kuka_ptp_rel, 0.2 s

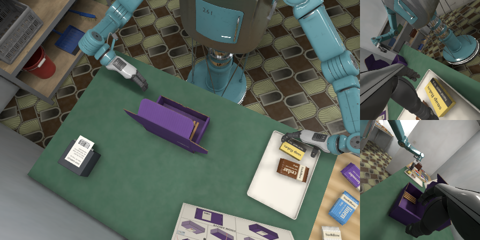R joints 49 36 -19 95 89 -87 -44, 503 -189 1030, 6 25 -97, 22 94 26, 63, tips 16 8 125, 21 86 125, 4 86 125. L joints 48 53 -14 56 88 -105 -116, 468 482 930, 22 -4 -97, 19 98 0, 96, tips 15 12 123, 21 -105 124, 4 -106 126. Torso joints 323. Base. Camera 790 201 1847, -25 -20 -95, -41 91 -8

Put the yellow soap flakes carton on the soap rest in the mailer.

L: PTP_REL {A1 -0.25, A2 -0.67, A3 -0.39, A4 -1.86, A5 -0.70, A6 0.94, A7 -1.86}
